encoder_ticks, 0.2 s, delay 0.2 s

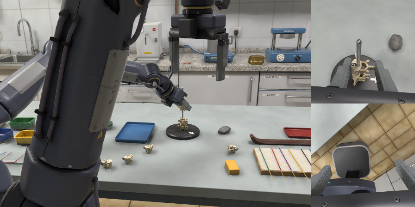R joints -28 16 -10 72 -16 98 17, 443 -184 365, 0 0 -100, 0 -100 0, 110. L joints 3 64 23 54 109 -31 37, 798 122 121, 73 -8 -68, -11 -99 0, 39. Torso joints 525. Camera -86 -553 506, 69 65 -32, 68 -74 -3
1733,2233,1934,2868,1861,3162,2236,110,2077,2771,2314,2665,3293,1696,2473,39,525

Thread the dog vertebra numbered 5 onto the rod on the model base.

1733,2233,1934,2868,1861,3162,2236,110,2081,2798,2285,2675,3260,1739,2520,0,525
